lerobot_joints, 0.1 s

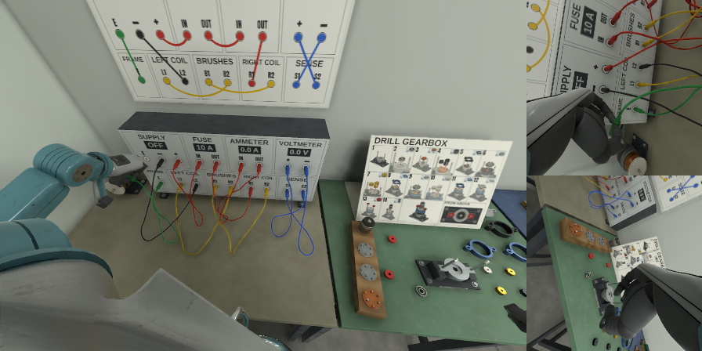R joints -8 30 25 129 52 -83 -51, 376 -371 163, 30 -26 -92, 66 75 0, 11, tips 18 28 106, 17 66 108, 6 43 74. L joints -42 43 52 124 41 -62 -15, 283 593 183, 1 50 -87, -100 4 1, 2, tips 18 -34 106, 19 -57 108, 7 -45 63. Torso joints 407. Base. Head 29 46. Camera 109 39 625, 61 33 -72, 48 -88 0
{"right_j1.pos": -8.1, "right_j2.pos": 29.6, "right_j3.pos": 25.0, "right_j4.pos": 129.4, "right_j5.pos": 52.3, "right_j6.pos": -82.9, "right_j7.pos": -51.5, "right_grip.pos": 12, "right_thumb_x.pos": 17.9, "right_thumb_y.pos": 28.2, "right_thumb_z.pos": 106.4, "right_index_x.pos": 17.4, "right_index_y.pos": 65.7, "right_index_z.pos": 107.8, "right_middle_x.pos": 6.4, "right_middle_y.pos": 43.0, "right_middle_z.pos": 73.6, "left_j1.pos": -42.5, "left_j2.pos": 42.7, "left_j3.pos": 51.8, "left_j4.pos": 124.4, "left_j5.pos": 40.7, "left_j6.pos": -62.1, "left_j7.pos": -15.1, "left_grip.pos": 2, "left_thumb_x.pos": 17.7, "left_thumb_y.pos": -33.9, "left_thumb_z.pos": 106.2, "left_index_x.pos": 18.8, "left_index_y.pos": -57.3, "left_index_z.pos": 107.8, "left_middle_x.pos": 6.6, "left_middle_y.pos": -44.9, "left_middle_z.pos": 62.8, "t1.pos": 406.9, "forward.pos": 0.0, "left.pos": 0.0, "turn_left.pos": 0.0, "pan.pos": 28.6, "tilt.pos": 45.7}

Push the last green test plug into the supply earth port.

{"right_j1.pos": -8.1, "right_j2.pos": 29.6, "right_j3.pos": 25.0, "right_j4.pos": 129.4, "right_j5.pos": 52.3, "right_j6.pos": -82.9, "right_j7.pos": -51.4, "right_grip.pos": 12, "right_thumb_x.pos": 18.4, "right_thumb_y.pos": 28.3, "right_thumb_z.pos": 106.7, "right_index_x.pos": 17.4, "right_index_y.pos": 65.7, "right_index_z.pos": 107.1, "right_middle_x.pos": 6.3, "right_middle_y.pos": 43.3, "right_middle_z.pos": 73.5, "left_j1.pos": -48.3, "left_j2.pos": 44.9, "left_j3.pos": 56.4, "left_j4.pos": 118.9, "left_j5.pos": 60.1, "left_j6.pos": -53.0, "left_j7.pos": -36.6, "left_grip.pos": 0, "left_thumb_x.pos": 18.7, "left_thumb_y.pos": -41.4, "left_thumb_z.pos": 102.7, "left_index_x.pos": 19.8, "left_index_y.pos": -50.3, "left_index_z.pos": 104.3, "left_middle_x.pos": 6.6, "left_middle_y.pos": -44.4, "left_middle_z.pos": 63.2, "t1.pos": 406.8, "forward.pos": 0.1, "left.pos": 0.1, "turn_left.pos": 0.0, "pan.pos": 28.6, "tilt.pos": 45.7}
